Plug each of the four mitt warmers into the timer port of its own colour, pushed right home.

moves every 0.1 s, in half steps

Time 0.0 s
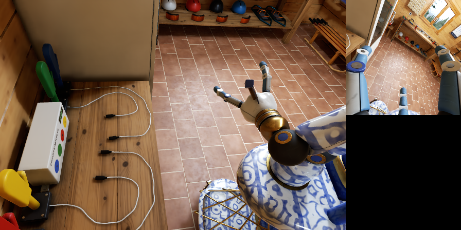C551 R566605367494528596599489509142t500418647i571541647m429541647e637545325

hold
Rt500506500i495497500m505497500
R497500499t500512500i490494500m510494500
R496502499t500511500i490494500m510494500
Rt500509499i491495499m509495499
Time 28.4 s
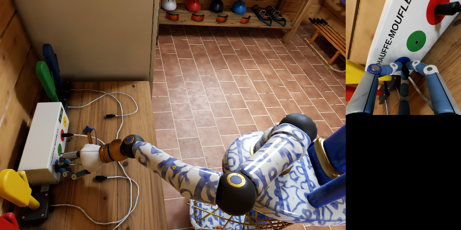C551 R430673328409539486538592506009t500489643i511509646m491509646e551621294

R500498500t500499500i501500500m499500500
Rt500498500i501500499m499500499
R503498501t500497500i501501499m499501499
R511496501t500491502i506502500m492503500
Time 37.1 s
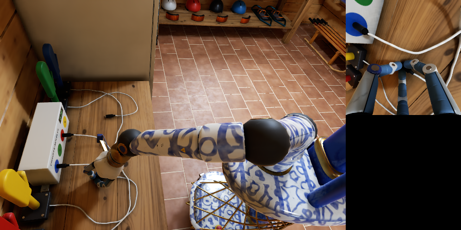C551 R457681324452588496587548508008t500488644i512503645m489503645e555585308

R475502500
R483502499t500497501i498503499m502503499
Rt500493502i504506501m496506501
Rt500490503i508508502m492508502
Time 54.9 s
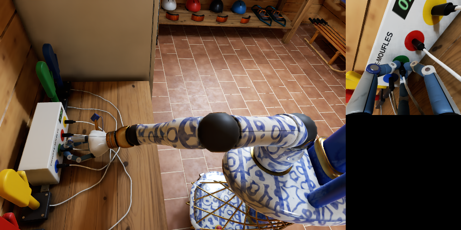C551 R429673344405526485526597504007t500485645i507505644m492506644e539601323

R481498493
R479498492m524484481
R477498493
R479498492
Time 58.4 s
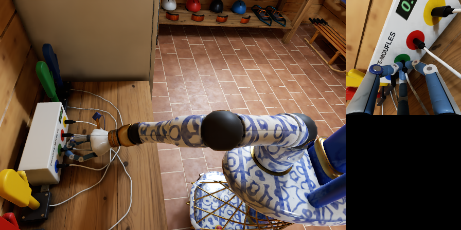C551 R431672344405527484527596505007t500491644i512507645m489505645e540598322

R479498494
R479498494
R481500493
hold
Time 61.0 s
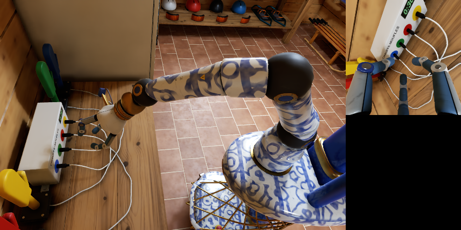C551 R454649345435575489574566513044t500470647i526515647m474515647e563563332

R520486504503502484500
R509494501501500491500
hold
R500500500
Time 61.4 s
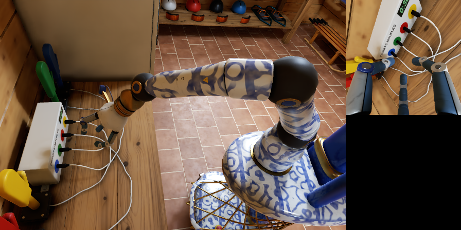C551 R456647345439579490578562513044t500470647i526515647m474515647e564563329

hold
hold
hold
hold
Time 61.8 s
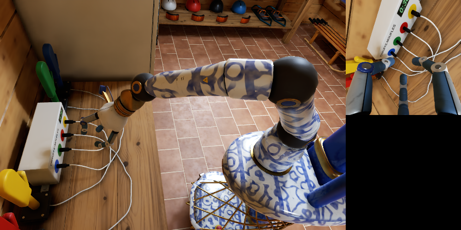C551 R456647345439579490578562513044t500470647i526515647m474515647e564563329

hold
hold
hold
hold
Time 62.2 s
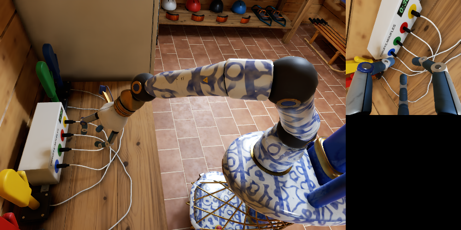C551 R456647345439579490578562513044t500470647i526515647m474515647e564563329

done
